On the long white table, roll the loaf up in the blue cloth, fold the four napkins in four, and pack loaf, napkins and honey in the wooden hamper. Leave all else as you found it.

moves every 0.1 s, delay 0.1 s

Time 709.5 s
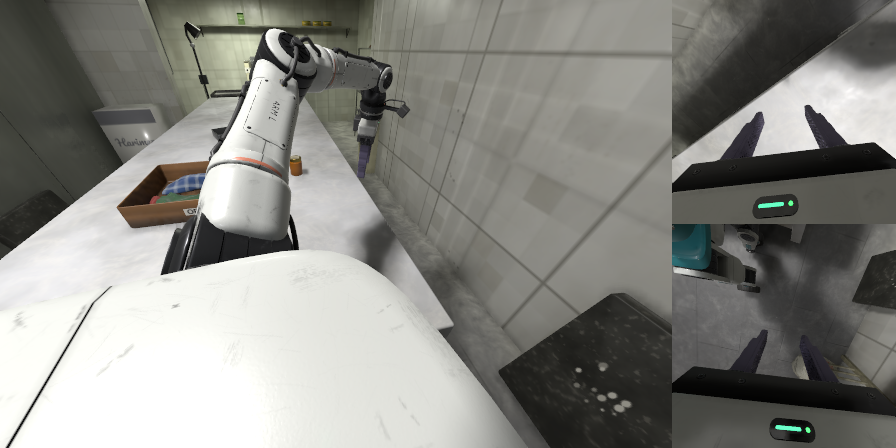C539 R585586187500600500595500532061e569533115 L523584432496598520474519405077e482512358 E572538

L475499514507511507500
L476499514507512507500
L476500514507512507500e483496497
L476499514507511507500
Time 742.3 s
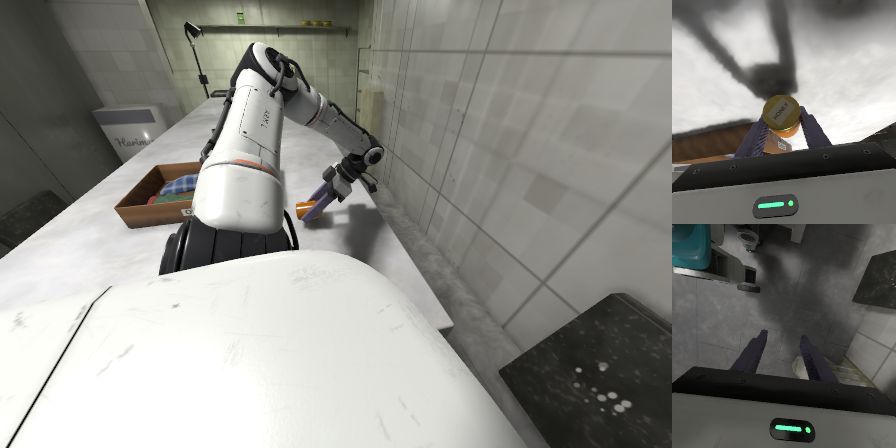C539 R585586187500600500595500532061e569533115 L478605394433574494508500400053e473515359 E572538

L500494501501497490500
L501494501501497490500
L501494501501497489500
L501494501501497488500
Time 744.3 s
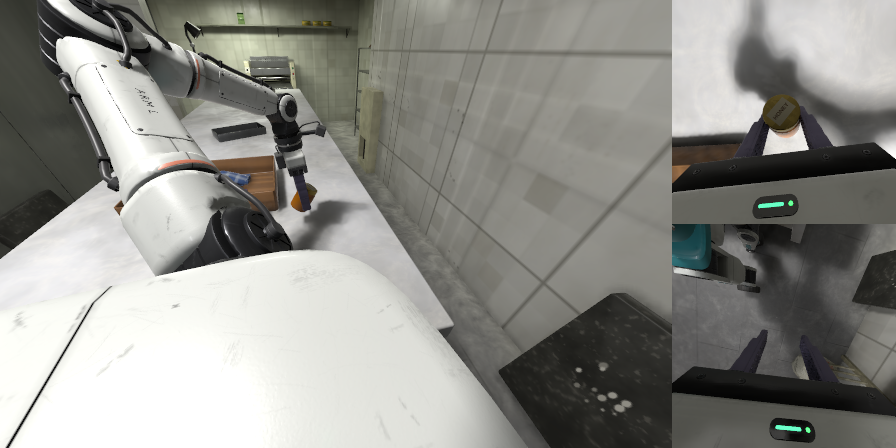C539 R585585187500600500595500532061e569532115 L479598398514599504531500405053e432505335 E572538

L500496502504496489500
L499497502504496490500
L499497502504497490500
L499497503505497490500
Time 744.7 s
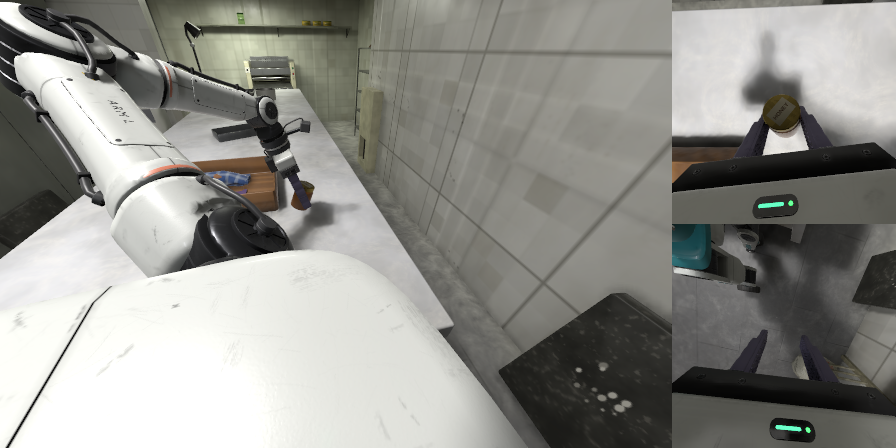C539 R585585187500600500595500532061e569532115 L479597400530595512536500407053e425509329 E572538

L499497503505496490500
L499496503504496489500
L499496503504497489500
L499496503505497490500
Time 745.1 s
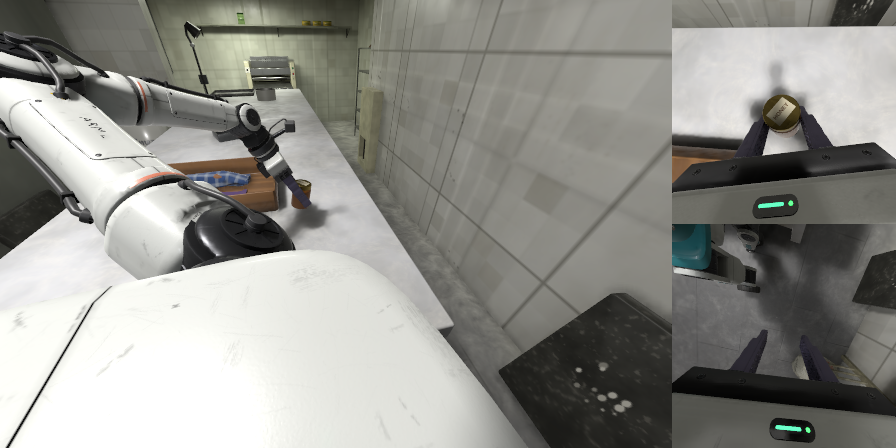C539 R585585187500600500595500532061e568532115 L478596401544588520542500409053e417515323 E572538

L499496502505496490500e487514485
L499496502504496490500e489514487
L499497502502498494500
hold
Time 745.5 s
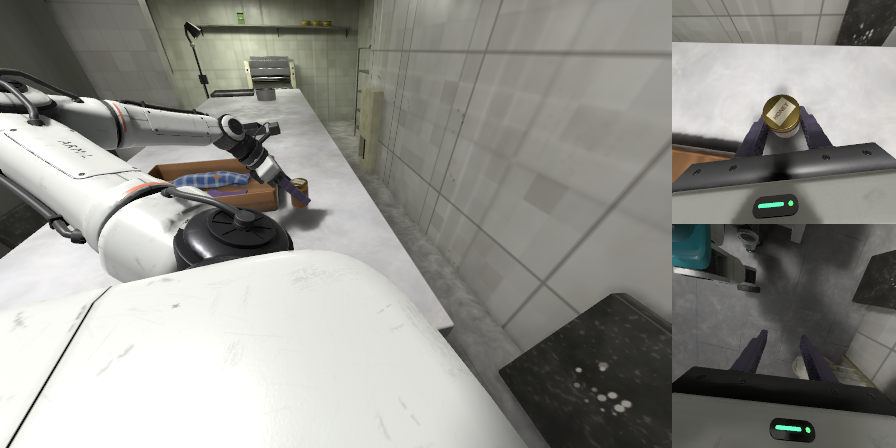C539 R585585187500600500595500532061e569533115 L478595402555578529547500412053e412521316 E572538

hold
hold
hold
hold
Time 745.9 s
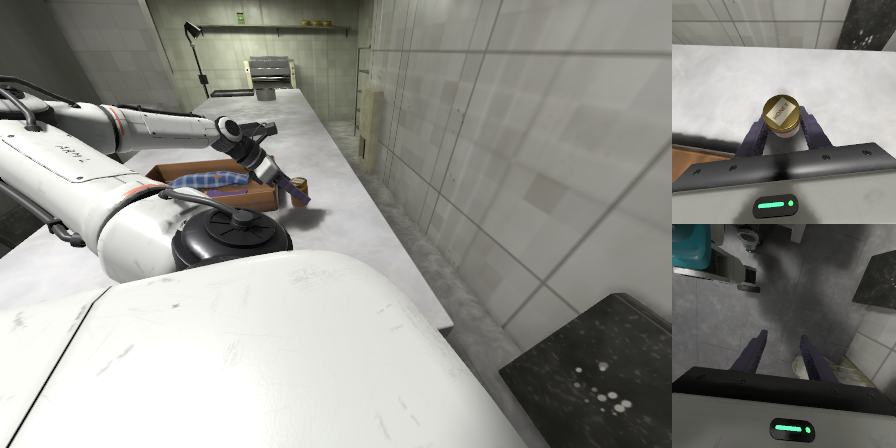C539 R585585187500600500595500532061e569532115 L478594402556577530547500412053e411522316 E572538

L498492501
L495485502501500499500
L494483502
L494483502
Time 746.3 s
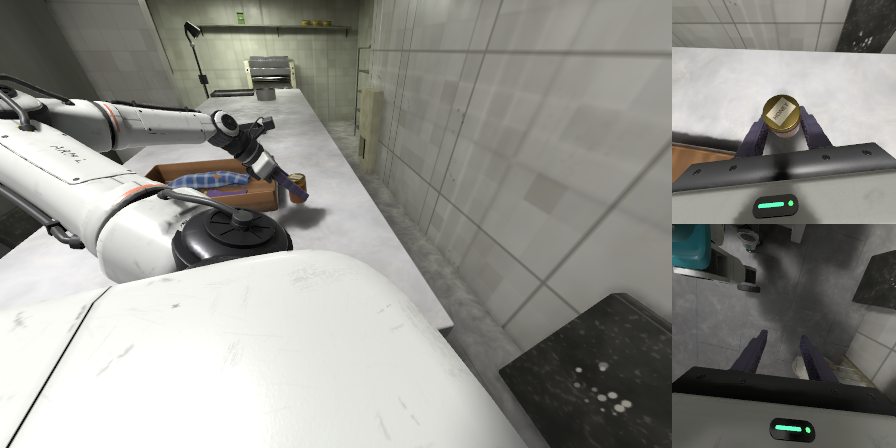C539 R585585187500600500595500532061e568532115 L476591403557577530547500412053e411522315 E572538

L494483503
L494483503
L493486504
L490489505e497508500
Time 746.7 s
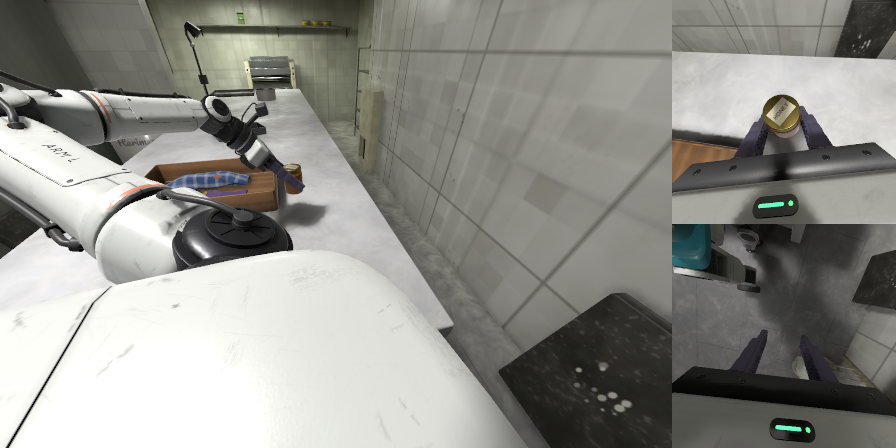C539 R585585187500600500595500532061e569532115 L474583404557577530547500412053e411521314 E572538

L488492507e497511501
L486495509
L486496509
L486495509
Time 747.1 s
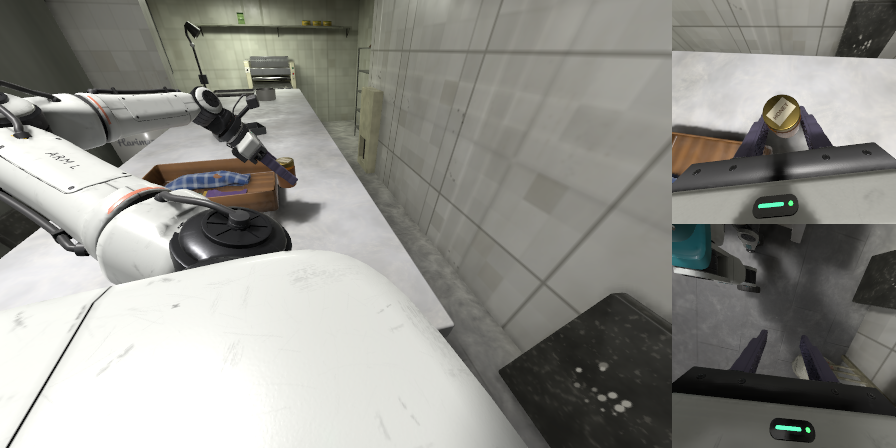C539 R585585187500600500595500532061e569533115 L468581408557576530547500412053e410524315 E572538

L486495508
L485495508
L485495509
L486496509
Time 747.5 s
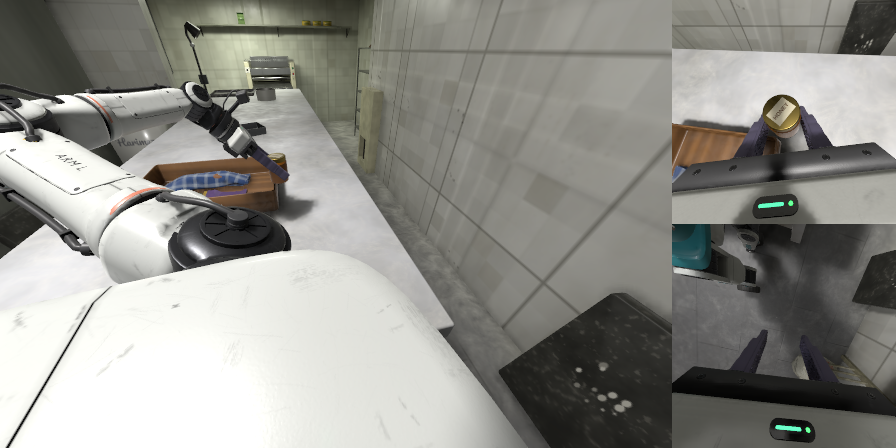C539 R585585187500600500595500532061e569532115 L462579411557576530547500412053e411525316 E572538

L486498510
L486499510501499500500
L486500510
L486500511
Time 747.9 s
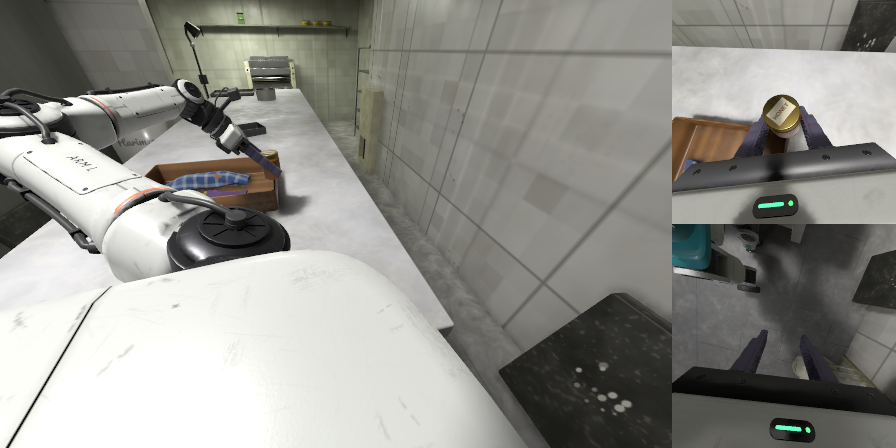C539 R585585187500600500595500532061e569532115 L455578416557576531547500412053e411527319 E572538

L487500511
L486500511
L486500510
L486500510
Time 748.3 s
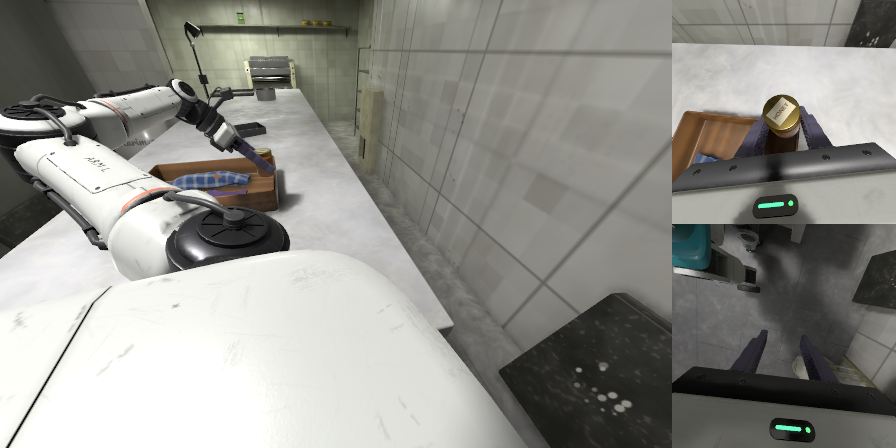C539 R585585187500600500595500532061e569532115 L449578420557576531547500412053e413529324 E572538

L487500511e507501513
L487501511e508500514
L487503510
L488505509
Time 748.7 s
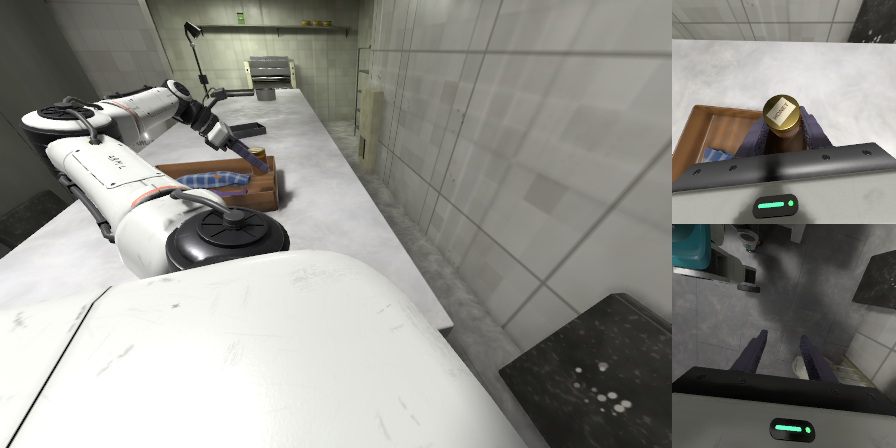C539 R585586187500600500595500532061e568532115 L443579425557576531547500412053e416531329 E572538

L489508509
L491510509
L493512507
L495513505
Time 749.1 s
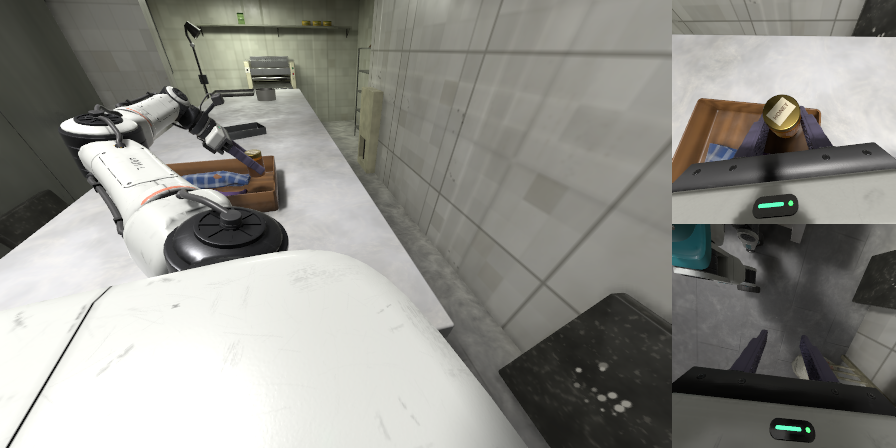C539 R585586187500600500595500532061e569533115 L439584429557576531547500412053e420534335 E572538

L497515502
L499516500
L499516500
L499516500
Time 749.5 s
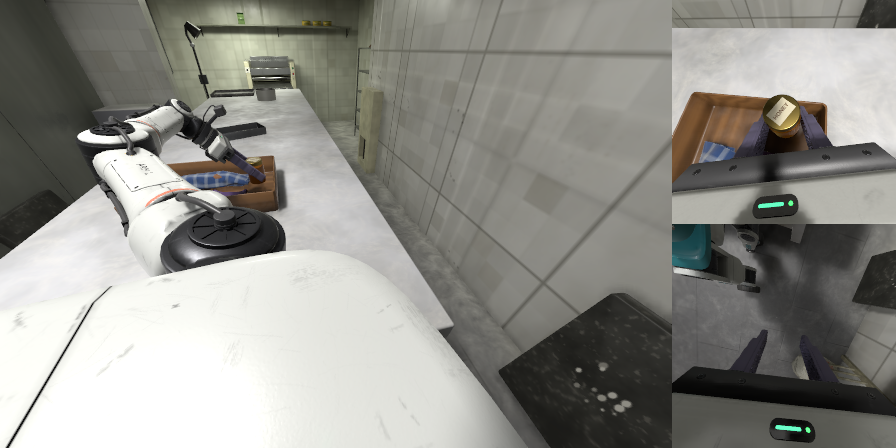C539 R585586187500600500595500532061e569533115 L438591430557576531547500412053e421538337 E572538

L500516499
L500516499
L500516500
L500517500
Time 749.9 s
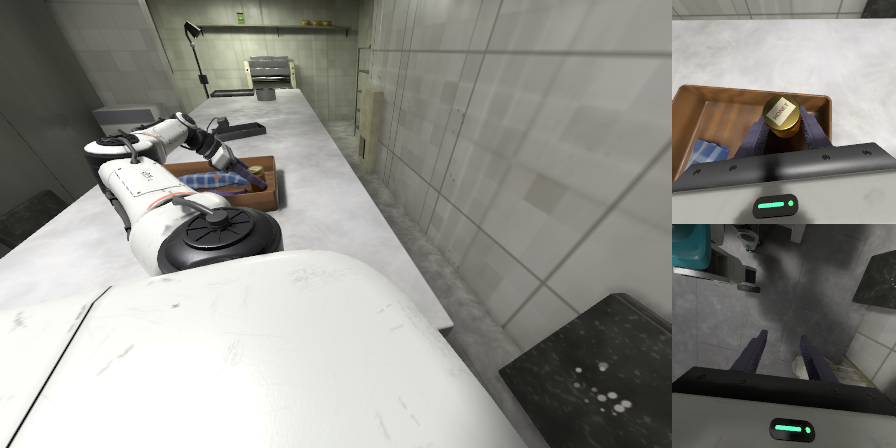C539 R585586187500600500595500532061e569533115 L438598430557576531547500412053e420542337 E572538

L500517499
L499515500e502504504
L499508500e502501504
Re500501500
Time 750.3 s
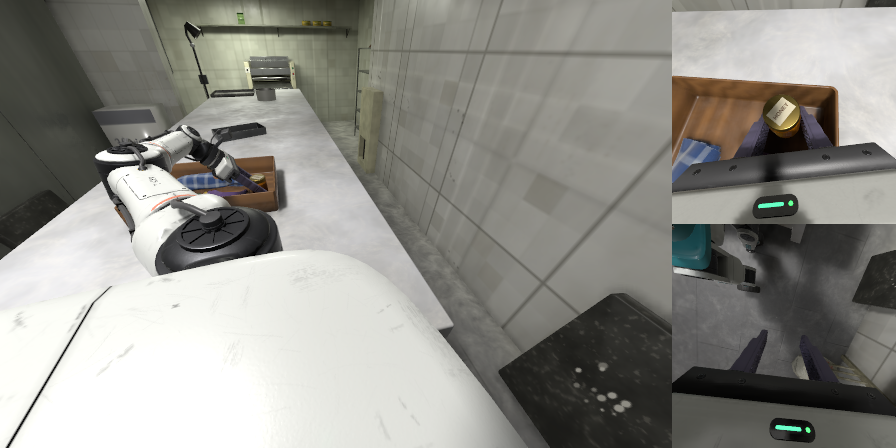C539 R585586187500600500595500532061e569533115 L437606430557576531547500412053e421546338 E572538

hold
hold
hold
hold
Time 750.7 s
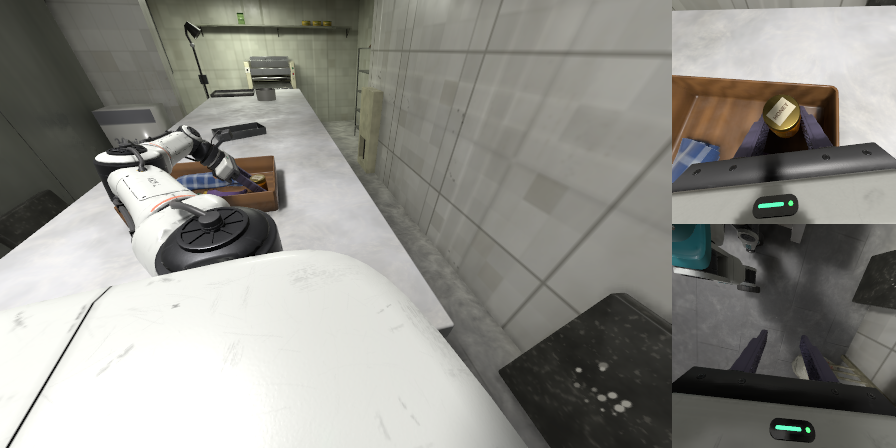C539 R585585187500600500595500532061e569533115 L438606430557576531547500412053e421546337 E572538

L500500500
L500501500
L500502499
L500502499
L500502500499500500500
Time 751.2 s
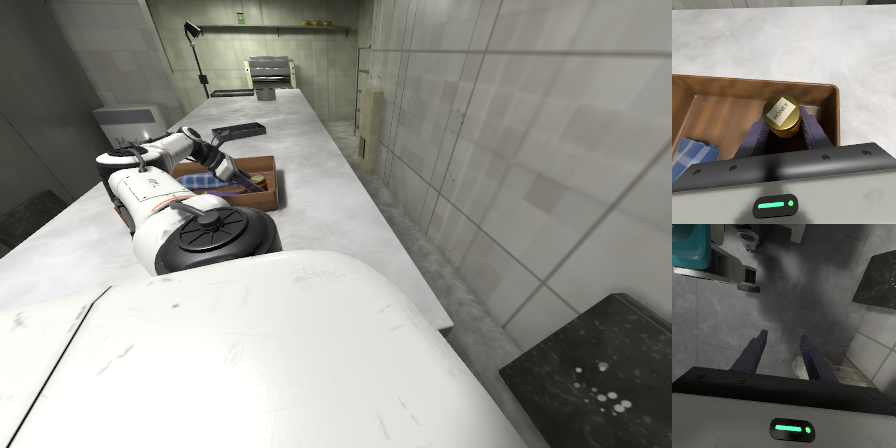C539 R585586187500600500595500532061e569533115 L438606430557576531547500412053e421547337 E572538

L500502500
L501502500
L499502500
L499502499
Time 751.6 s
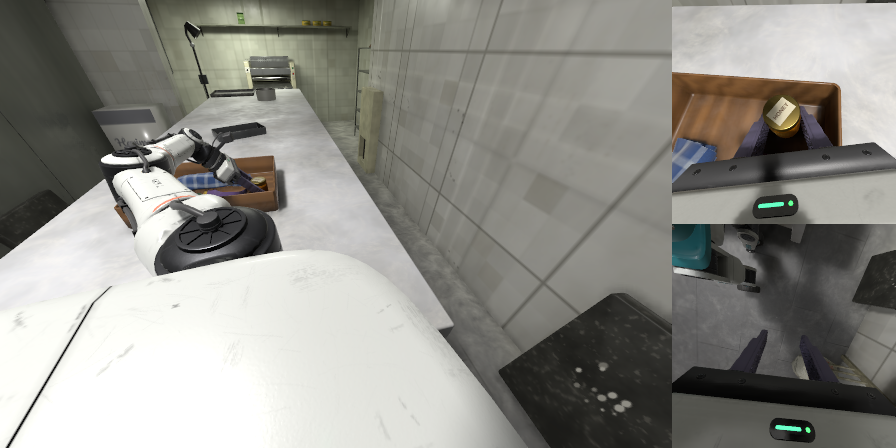C539 R585586187500600500595500532061e569533115 L438608430557576530547500412053e421547338 E572538

L500502499
L500502500
L500501500500501501500
L500502500
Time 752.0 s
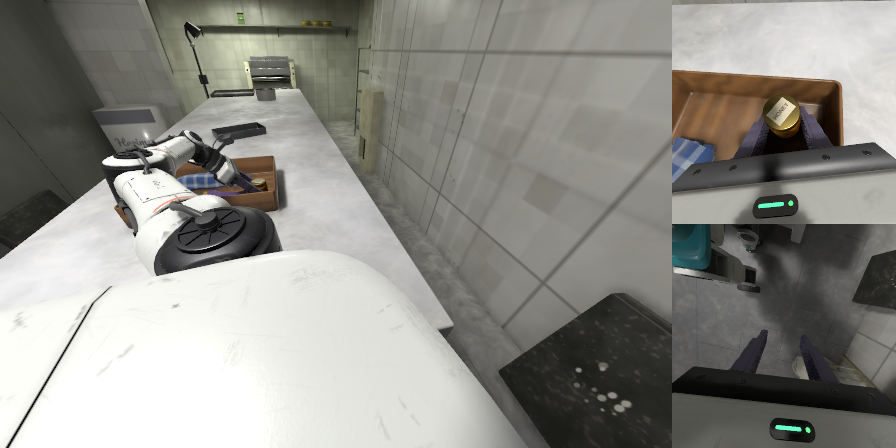C539 R585586187500600500595500532061e569533115 L438609430557576530547500412053e422548338 E572538

L500503500
L500499500
hold
hold
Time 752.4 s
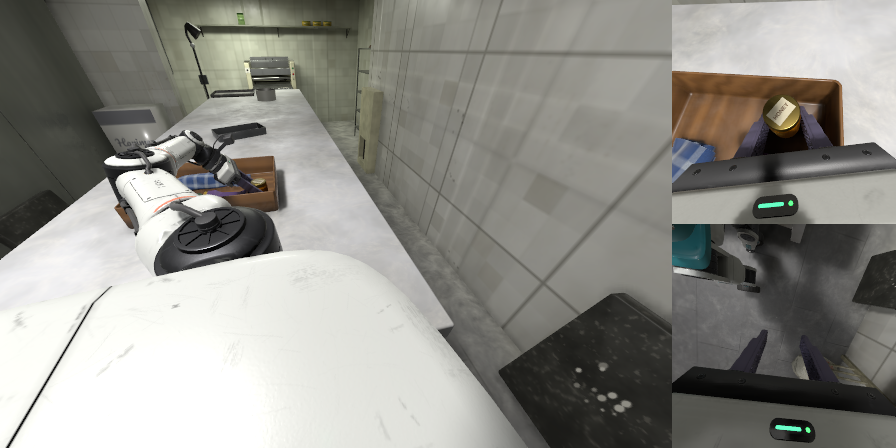C539 R585586187500600500595500532061e569533115 L438609430557577530547500412053e422548339 E572538

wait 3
L500500500500500500510
hold
L500500499500500500506
hold
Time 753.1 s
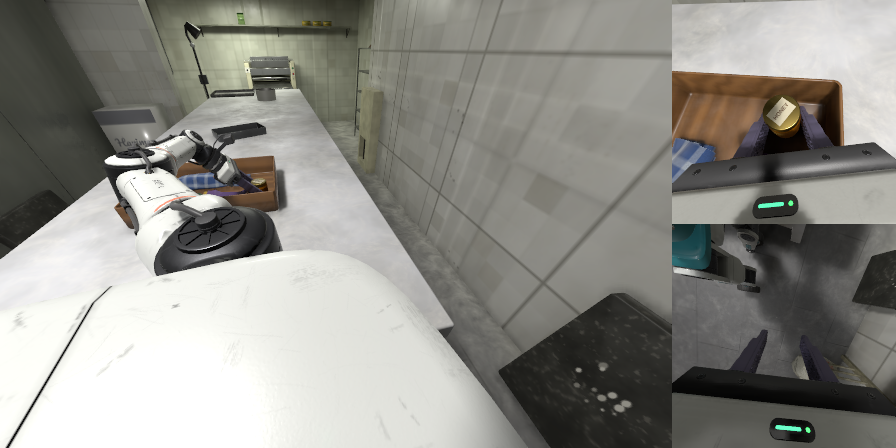C539 R585586187500600500595500532061e569533115 L438609430557577530547500412062e422548339 E572538

hold
hold
L500500500500500500506
hold
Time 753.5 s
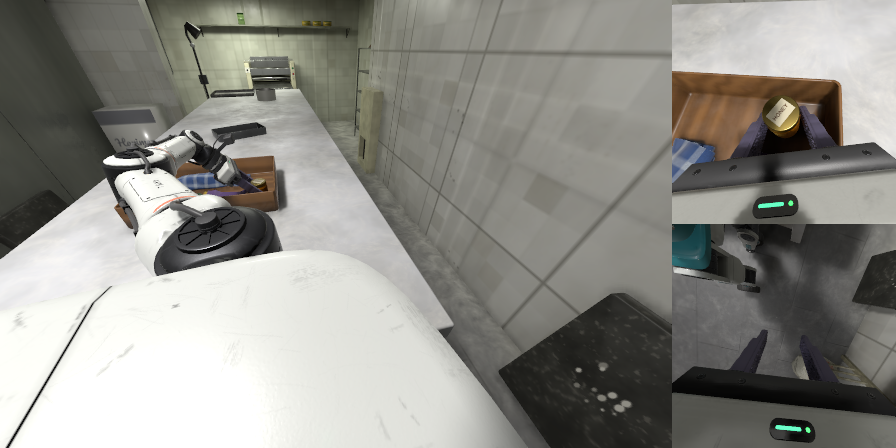C539 R585586187500600500595500532061e569533115 L438609430557577530547500412059e422548339 E572538

hold
hold
L500500500500500500504
hold
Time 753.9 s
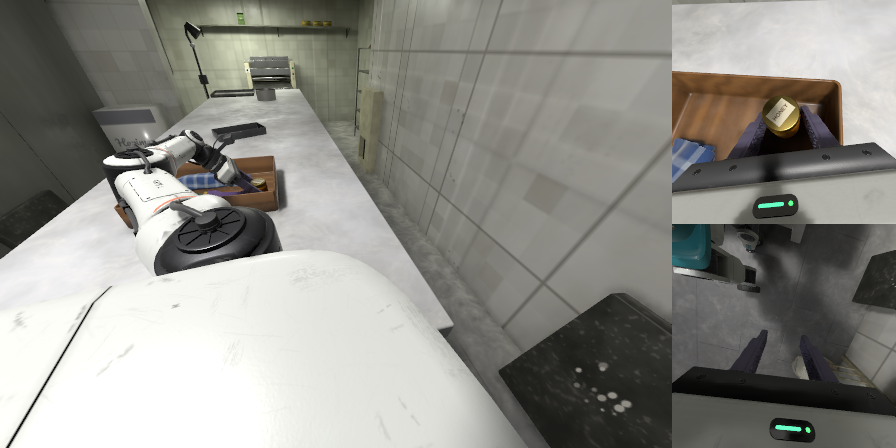C539 R585586187500600500595500532061e569533115 L438609430557577530547500411069e422548339 E572538

hold
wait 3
L494493498
L489485495
L487482493500499499500
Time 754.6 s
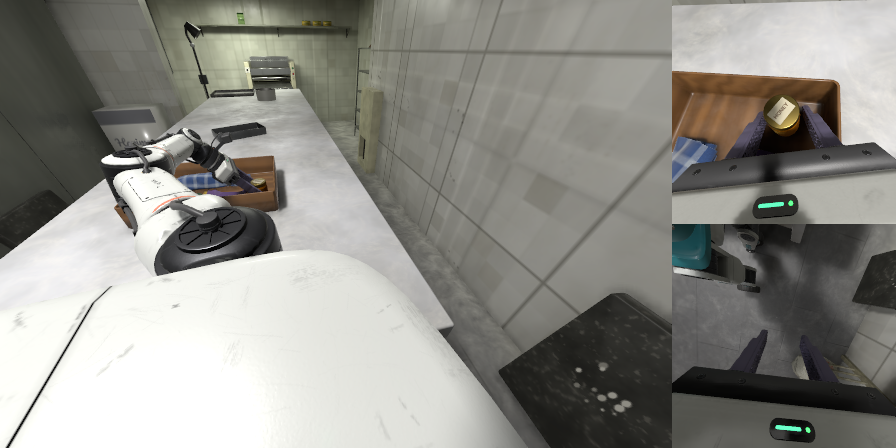C539 R585586187500600500595500532061e568533115 L436607429557577530547500412069e422548338 E572538

L488483493
L488483494500500501500
L489482495499501502500
L491481495498501503500
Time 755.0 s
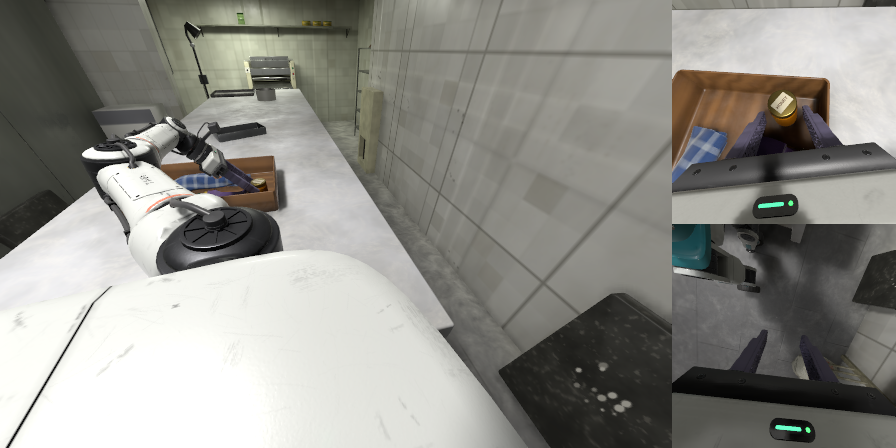C539 R585586187500600500595500532061e569533115 L431599426556577530547500412069e419544336 E572538

L492481496498501504500
L492480496498502504500
L492480495498502504503
L492482494498501506500
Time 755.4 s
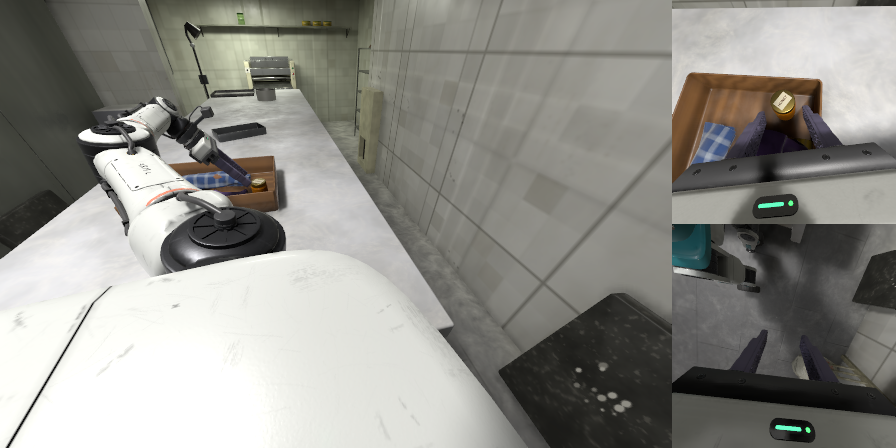C539 R585586187500600500595500532061e569533115 L427590424552581526545500411069e421538337 E572538

L491483493499501507506
L490485492499502508500e499481493
L489488491500502510500e496478489
L489489490501502511500
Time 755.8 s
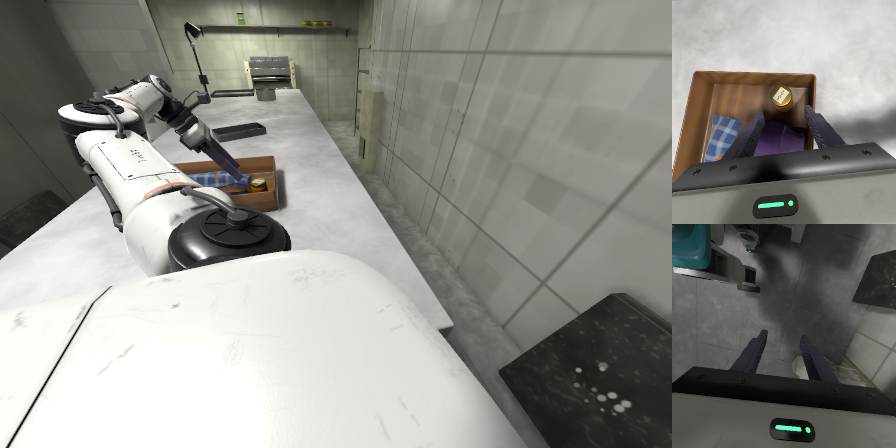C539 R585586187500600500595500532061e569533115 L423583421542588523543503410075e421530336 E572538

L489487490501502511505
L489487490500502511500
L489488490500502510503
L489488490501502510500
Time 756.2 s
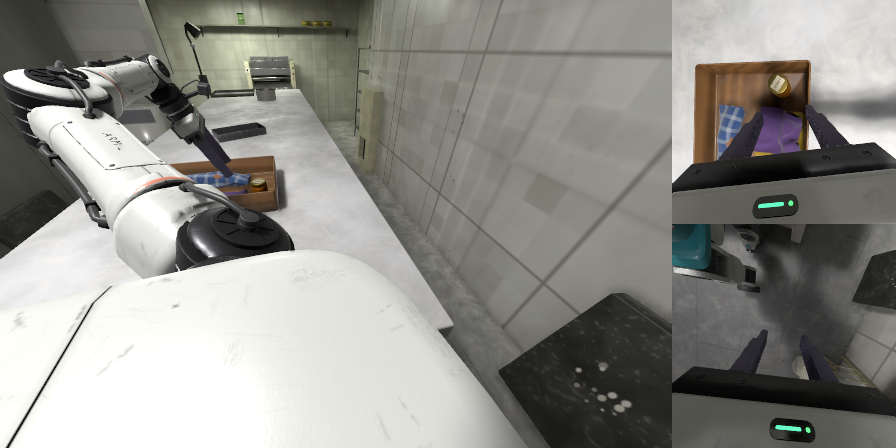C539 R585586187500600500595500532061e569533115 L418578416527593523539511409083e419521329 E572538

L489487490501502511503
L488487490500502511500
L489488491500502510500
L494493494500501506500
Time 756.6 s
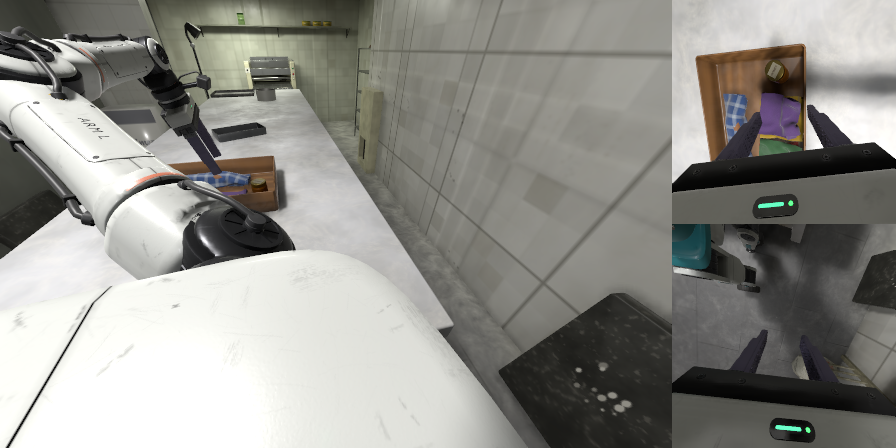C539 R585586187500600500595500532061e569533115 L412572412512597523534518408086e418514323 E572538

hold
hold
L500500501
L502500499500501500503
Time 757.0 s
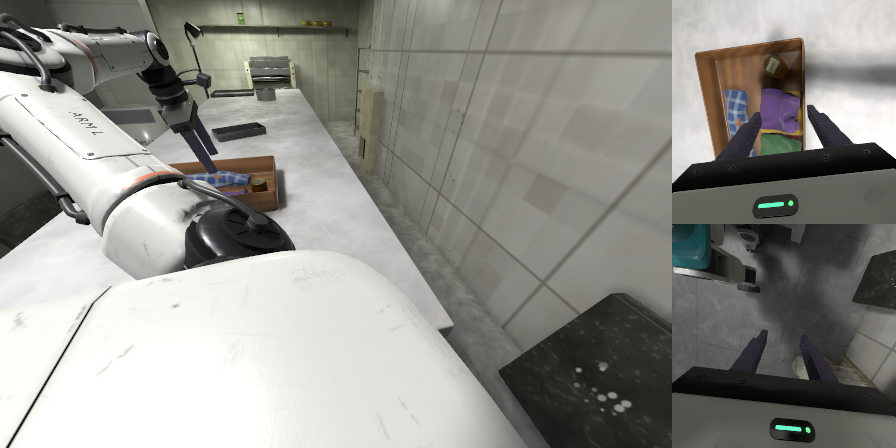C539 R585586187500600500595500532061e569533115 L412571411509597523533519407086e418511321 E572538

L511499490501501501500
L521499482501501502504e488500476
L524499479501502503500e477529480
L522499481501501503500e476546488
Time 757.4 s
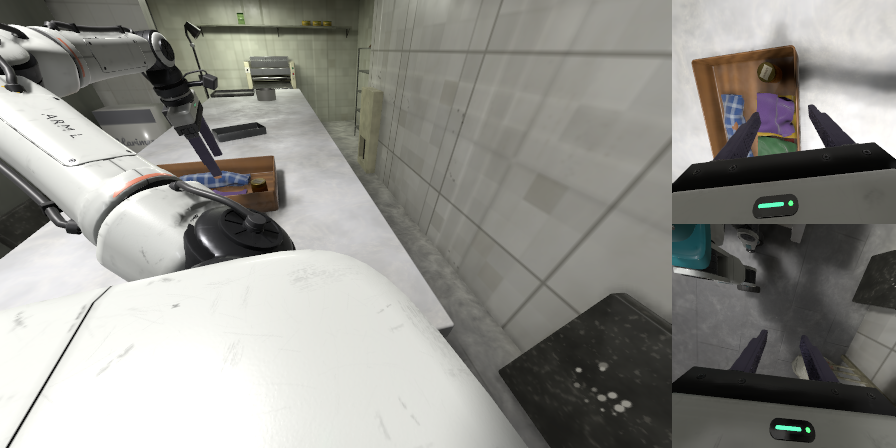C539 R585586187500600500595500532061e568533115 L418571406507597524530521407090e416511316 E572538

L521498482501500503500e483544494
L523498480501501503504e489538498
L525498478501502503500e493531499
L526498478500501503500e496524500
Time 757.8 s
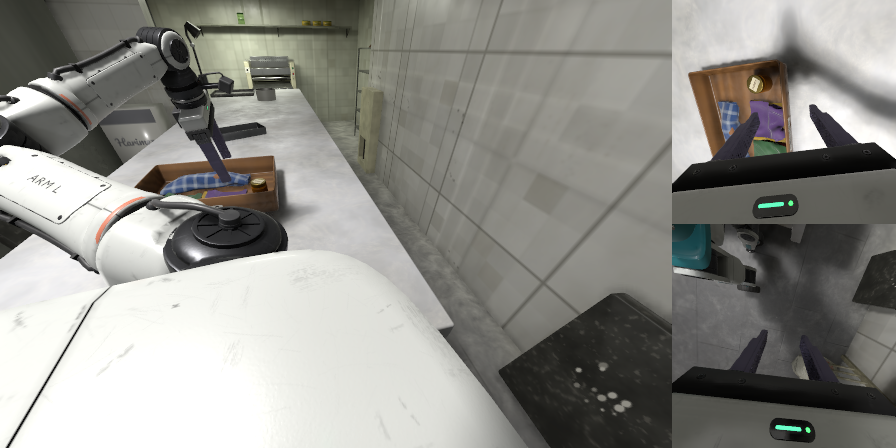C539 R585586187500600500595500532061e569533115 L428570397502596527528525407094e408529312 E572538

L526499478500501503500e498518501
L526499478500502503505e499513501
L525499477500502503500e499510500
L526498478501501503500e500504501
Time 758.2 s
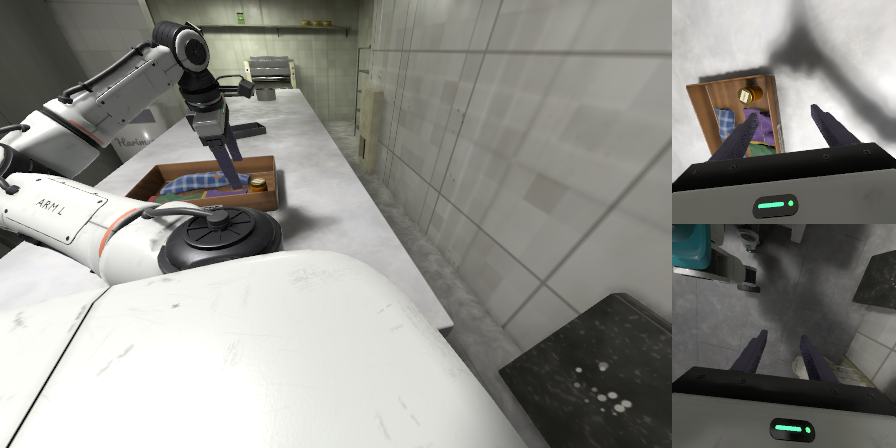C539 R585585187500600500595500532061e569532115 L439569388497596529525528407099e406537311 E572538

L526499478500501503500
L526499478500502503500
L519499484
L509500493
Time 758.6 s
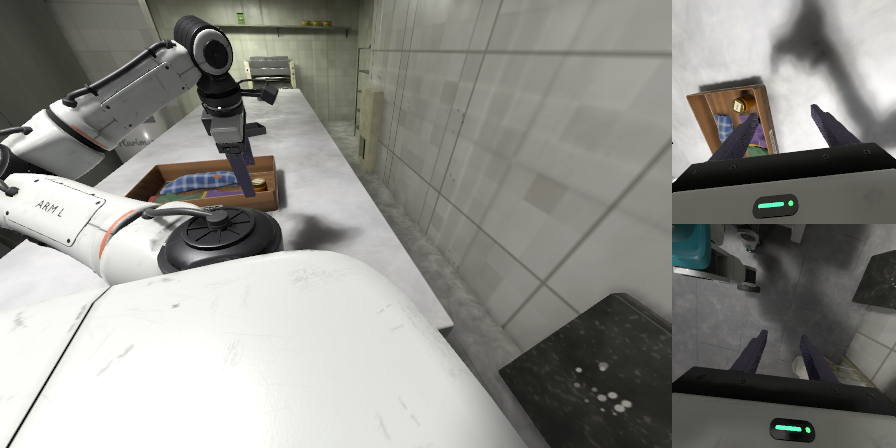C539 R585585187500600500595500532061e569532115 L450568378493595531521532408099e406538311 E572538

hold
L500501500
hold
hold
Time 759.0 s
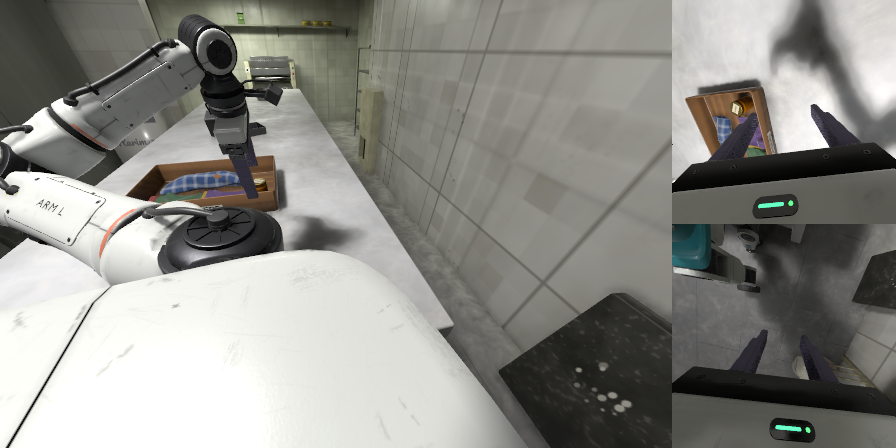C539 R585585187500600500595500532061e569532115 L451568378493595530521531407099e407537311 E572538

hold
hold
hold
hold
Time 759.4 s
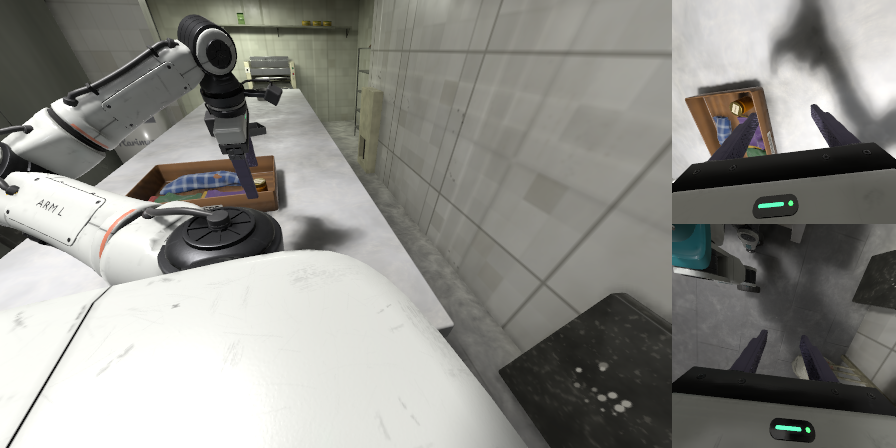C539 R585585187500600500595500532061e569533115 L451568378493595530521531407099e406537311 E572538

hold
hold
hold
hold
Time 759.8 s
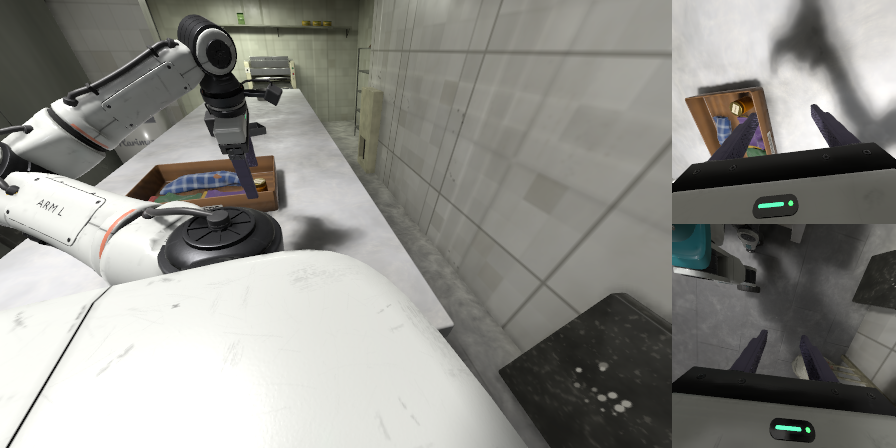C539 R585585187500600500595500532061e569533115 L451568378494595530521531407099e406537311 E572538

done
